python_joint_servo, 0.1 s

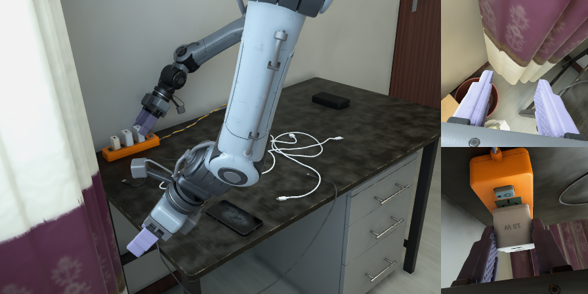R joints 27 23 -32 50 -40 -6 15, 601 -193 818, 48 53 -70, -74 67 0, 41. L joints -4 87 -70 114 28 -22 -106, 316 442 906, 67 -4 -74, -6 -100 0, 50. Torso joints 570. Base. Camera 19 992 1380, 23 -86 -45, -97 -22 -7
right.servo_j([0.472, 0.405, -0.559, 0.877, -0.692, -0.104, 0.257])
right.gripper.move(0.041)
left.servo_j([-0.071, 1.515, -1.214, 1.996, 0.483, -0.382, -1.845])
left.gripper.move(0.050)
torso.move(0.570)
base.move(0.000, 0.000, 0.000)

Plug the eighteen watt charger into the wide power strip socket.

right.servo_j([0.469, 0.405, -0.556, 0.884, -0.688, -0.109, 0.262])
right.gripper.move(0.031)
left.servo_j([-0.071, 1.514, -1.214, 1.995, 0.482, -0.382, -1.845])
